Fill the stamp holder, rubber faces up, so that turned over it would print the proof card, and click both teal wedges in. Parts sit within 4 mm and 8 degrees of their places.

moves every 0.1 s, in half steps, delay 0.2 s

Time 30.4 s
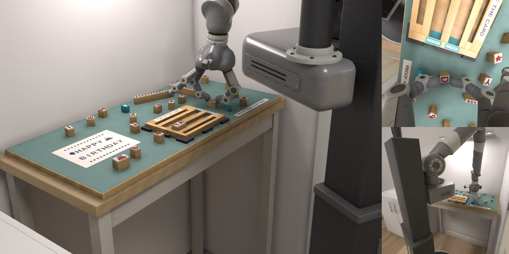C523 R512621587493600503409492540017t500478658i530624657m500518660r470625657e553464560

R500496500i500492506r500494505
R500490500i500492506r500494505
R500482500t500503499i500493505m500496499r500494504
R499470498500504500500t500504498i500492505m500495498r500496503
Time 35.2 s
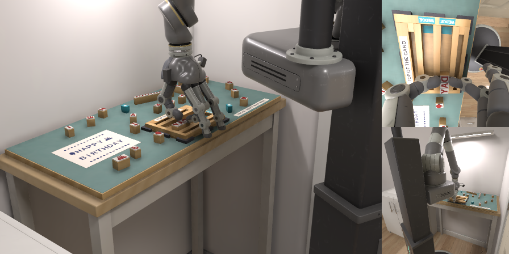C523 R492619543504600497578495438016t500478658i530595676m500517660r470595676e504458512

R500498500t500501500i500520488r500517491
R500492500i500521486r500516490
R500486500i500515489m500501500r500515489
R500478500500492500500i500511492r500513490
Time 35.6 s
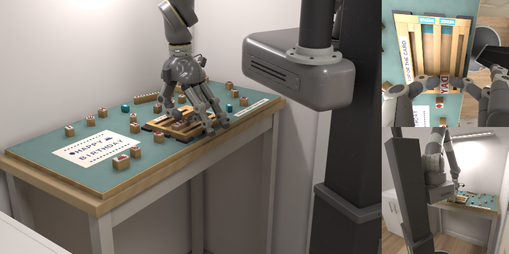C523 R492618543504600496578495438020t500477658i530613666m500520660r470610668e504457511

R496474501500482500500i500506495r500509494
R489478505498462501500r500505496
R481484508496442501500i500502498r500502498
R478492509494426502500i500503497
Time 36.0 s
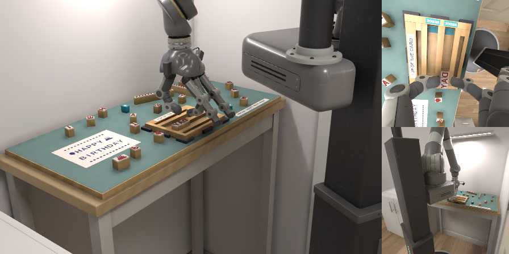C523 R490613544504600497587495451020t500477658i530622659m500521661r470623658e506454510

R476498509494418500500r500502499
R476500511496416499500
R474500510496416499500i500504496
R474500510496418499500
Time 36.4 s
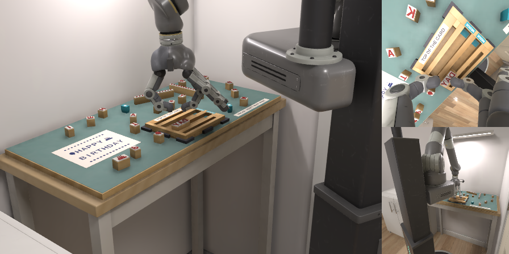C523 R485612546507600496599494509020t500477658i530622660m500521661r470625656e508455514

R474500510495418497500
R472500510494416495500
R472500510496416495500
R472500510497416497500e498508515
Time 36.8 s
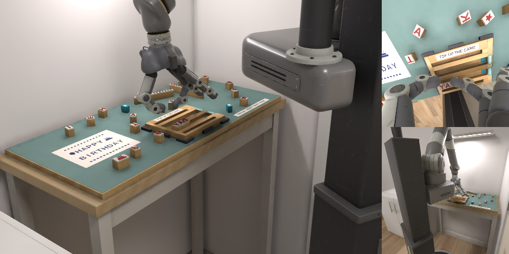C523 R479612548511599498573493568020t500477658i530622659m500521661r470625657e507457517

R470498511497416497500e498508515
R470498513499418496500e497510509
R470500511500418494500
R470500511501416496500
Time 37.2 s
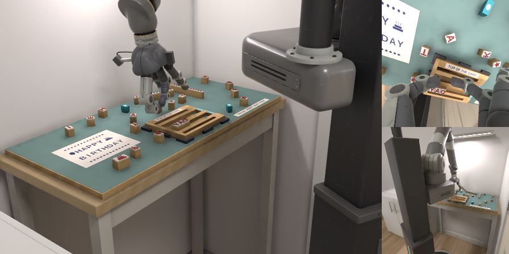C523 R473612551514599504518494598020t500477658i530622659m500521661r470625657e506459520

R470500511501416496500
R469500514503416495500
R469500515503418495500
R469500514503418497500
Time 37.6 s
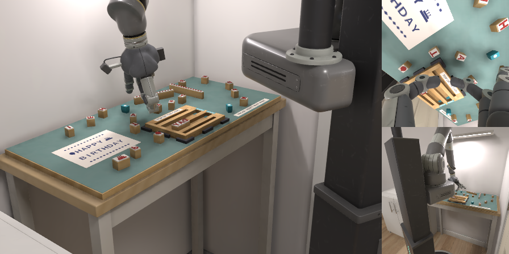C523 R466612554512598514454493589020t500477658i530622659m500521661r470625657e505460520

R467500516506416498500
R467500516506416498500
R467500516506416498500
R468500520504418499500
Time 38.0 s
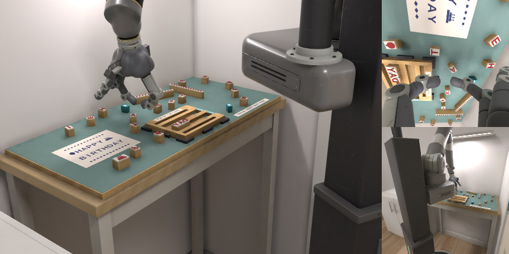C523 R458612557503598522410493543020t500477658i530622659m500521661r470625657e505461522

R466500520504418501500
R464500521505416503500
R464500521505416503500
R465500523505418503500
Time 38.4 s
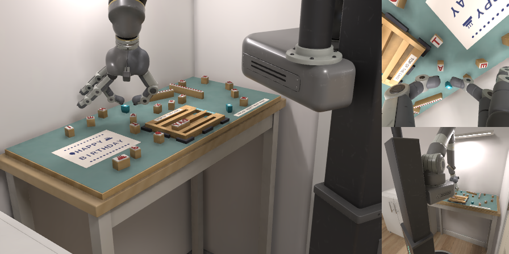C523 R451612561490597523401493488020t500477658i530622659m500521661r470625657e507461526

R465500523504422505500
R463498523502430506500
R463498523501442504500
R461500524501462502500
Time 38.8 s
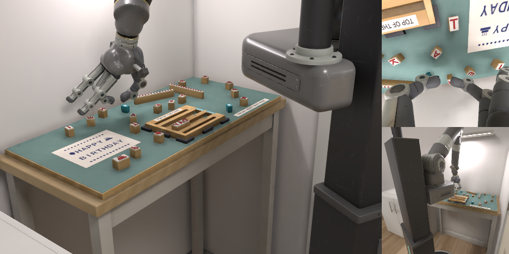C523 R443612566476596516427492432020t500477658i530622659m500521661r470625657e515465539

R461502522501482502500
R464506519
R471510515
R482514510
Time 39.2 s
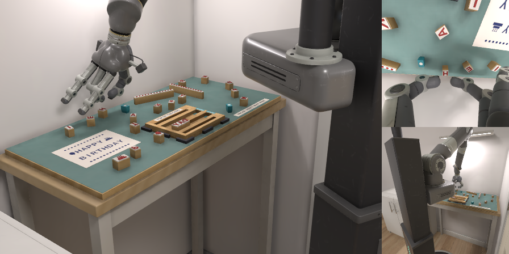C523 R434613571472595510445492417020t500477658i530622659m500521661r470625657e520475553

R493516504
R497510503
R500506500
R502504499
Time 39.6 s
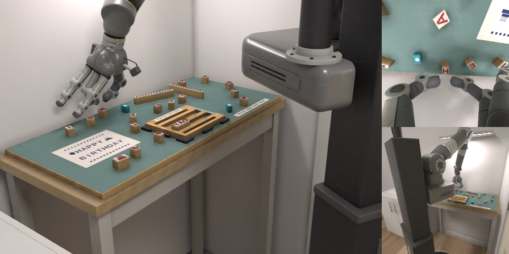C523 R431615572471595510445492417020t500477658i530622659m500521661r470625657e519478554

hold
hold
hold
R503502495500496500500
R504504493500492500500
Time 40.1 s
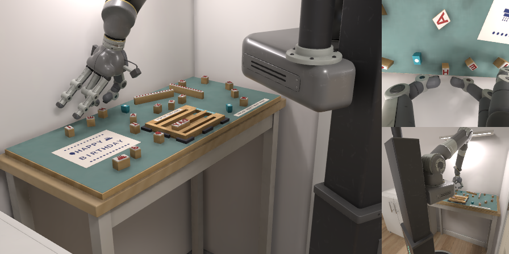C523 R431616572471595510445492417020t500477658i530622659m500521661r470625657e518478554

R505512494
R502518499
R500520500
R500516500t500504500i500503497m500495500
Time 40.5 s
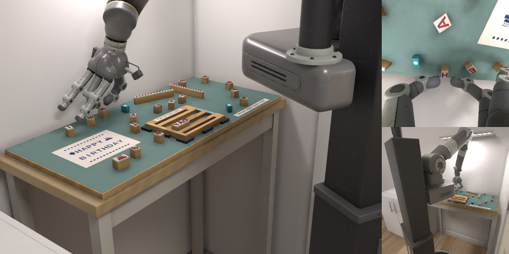C523 R432618571471595509448492415020t500477658i530622659m500521661r470625657e518479555

R499510498t500505500m500494500
R500506500
R500502500t500504500i500503497m500494499
Rt500499500m500498499
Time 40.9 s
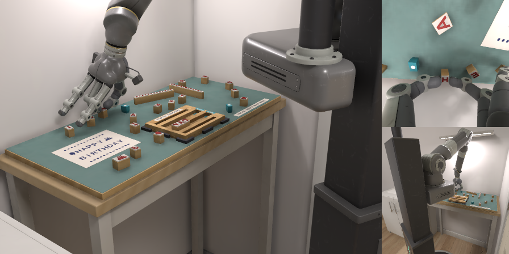C523 R432621571471595509448492415012t500481658i530621660m500516661r470625657e517481555

Rt500501499i500501499m500495497r500497503
Rt500501498i500499501r500494505
Rt500503498i500497502m500494497r500493506
R500498500i500497502r500494505
R500496500m500496499r500493505
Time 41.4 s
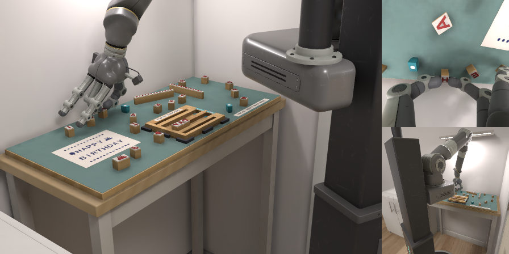C523 R432621571471595509448492415010t500481658i530619662m500515659r470621660e517481555

R500488500i500494504m500495499
R502476499t500504499i500492505m500495498r500494504
R505464494t500505498i500492505m500493497r500492505
R510458485i500492505r500492505
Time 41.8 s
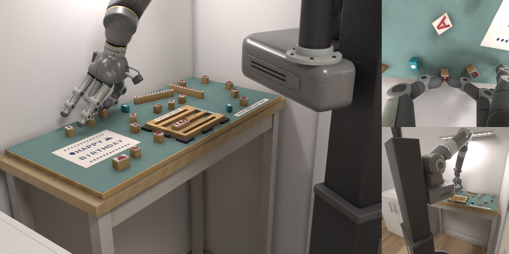C523 R432620571471595509448492415010t500481657i530615664m500514660r470614666e517480555

R525464463t500505497i500492505m500492496r500492505
R537476443502500499500i500492505r500492505e506446463
R544494431i500492504r500492504
R546512430501502498500i500493503
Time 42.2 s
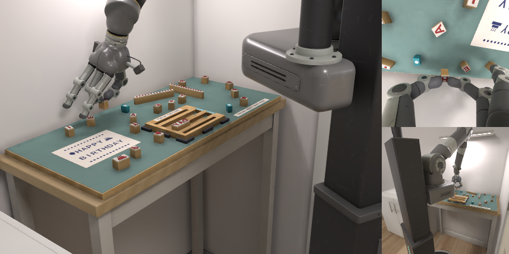C523 R436611566471595509448492415009t500481658i530604672m500514660r470604672e520470549

R537526447
R521532467i500497502r500497501
R510530485
R505524494
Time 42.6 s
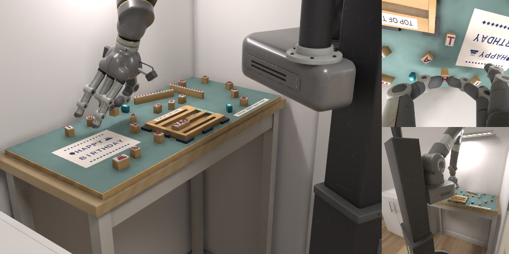C523 R444614552471595511447494415009t500481658i530596675m500514660r470597675e513464537

R501516498
R500512500t500504498m500494497
R500510500t500501499m500498499
R501506502t500499500m500501500
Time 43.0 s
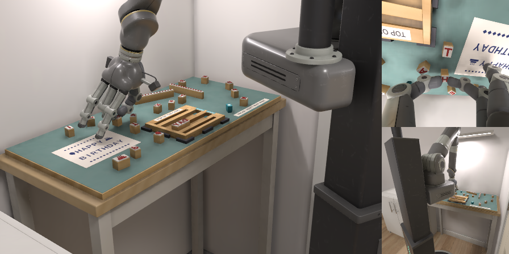C523 R445619551472595510447494415009t500481658i530595676m500514660r470595676e509466535

Rt500498500m500502500
R500500500t500496500m500504500
Rt500497500i500507496m500505500r500507497
Ri500512493r500512494
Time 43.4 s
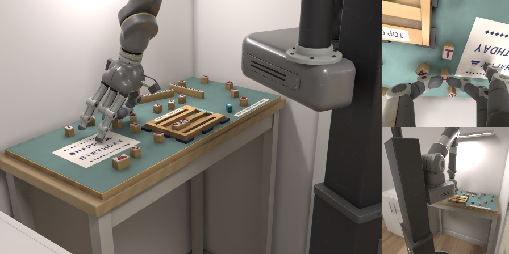C523 R445620551472595510447494415011t500481658i530595676m500515660r470595676e509466535

hold
R500498500i500507496
R500490500i500508495r500507495
R500482500t500497500i500511493m500504500r500512492
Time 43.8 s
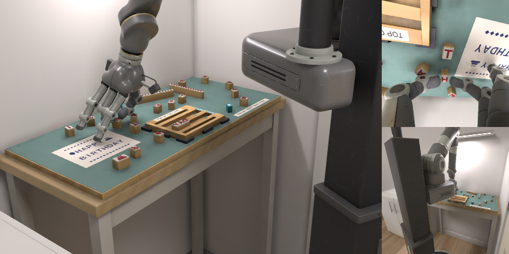C523 R445620551472595510447494415018t500478658i530605671m500519660r470605671e508466535

R504474499500506500500t500496501i500512491m500505500r500513491
R507468496499516498500i500511492r500511492
R509470489496534495500t500497500i500508494r500507494
R514478485491554492500i500505496
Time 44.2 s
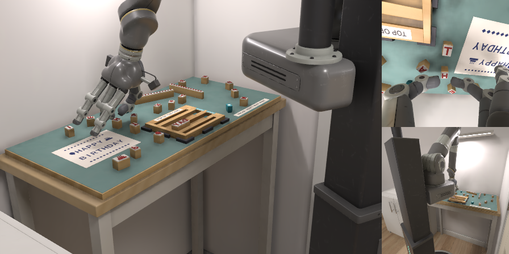C523 R445617551472595511446494416023t500476658i530616664m500522660r470617664e511464535

R515488487489568493500i500502498r500503497
R513496488489574493500
R510500491488576493500i500502498
R505500496486576496500i500503497
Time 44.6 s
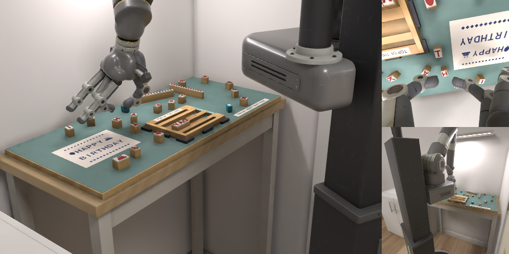C523 R448612549481597515418493443027t500474657i530623659m500524660r470623658e512460530

R499500502487576498500
R493500506485574500500
R488500510487574504500i500504496
R484502515489574505500
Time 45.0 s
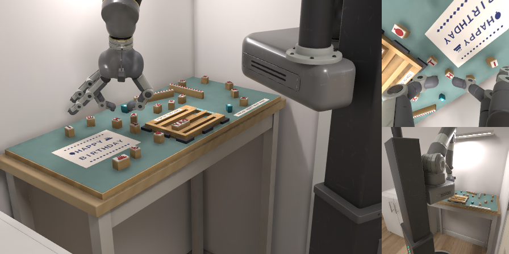C523 R449612548493599513400493499028t500473657i530622660m500524660r470625657e509462529

R484506515489564505500
R486510515491552505500
R491514511495532504500
R497514503499512502500
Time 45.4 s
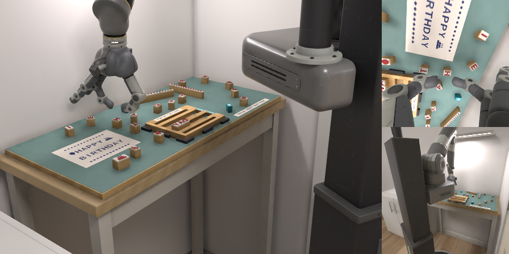C523 R446613550495600507415492552028t500473658i530622659m500524660r470625657e507465531

R500512500
R500506500500500500500
hold
hold
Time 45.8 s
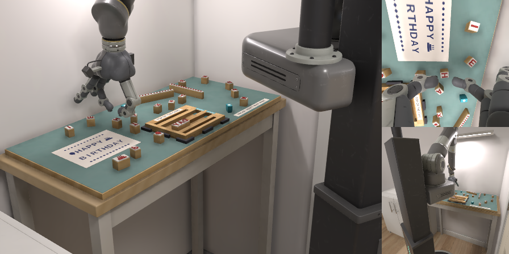C523 R445615551494600505424492564028t500473658i530622659m500524660r470625657e506467532

R500500500
hold
R500502500
R501512502501504502500
R502522501501506502500
